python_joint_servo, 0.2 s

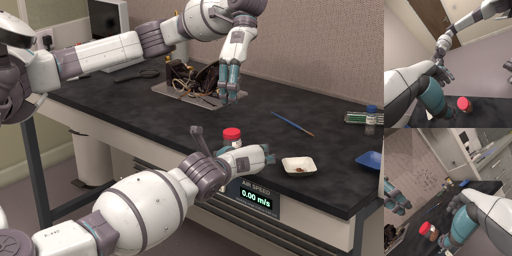R joints 114 60 -80 109 -69 21 -132, 774 -80 72, -11 92 -37, 99 12 0, 76, tips 21 10 153, 29 106 154, 6 106 154. L joints 130 33 -68 82 119 -89 -46, 760 53 187, 0 -2 -100, 20 98 -2, 71, tips 21 -12 153, 34 -103 155, 9 -104 155. Torso joints 276. Camera 749 -1368 744, -6 91 -42, 100 5 -5
right.servo_j([1.987, 1.054, -1.398, 1.903, -1.208, 0.361, -2.297])
right.gripper.move(0.076)
right.move_thumb(0.021, 0.010, 0.153)
right.move_index(0.029, 0.106, 0.154)
right.move_middle(0.006, 0.106, 0.154)
left.servo_j([2.276, 0.582, -1.192, 1.430, 2.083, -1.553, -0.810])
left.gripper.move(0.071)
left.move_thumb(0.021, -0.012, 0.153)
left.move_index(0.034, -0.103, 0.155)
left.move_middle(0.009, -0.104, 0.155)
torso.move(0.276)

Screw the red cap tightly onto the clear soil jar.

finish()
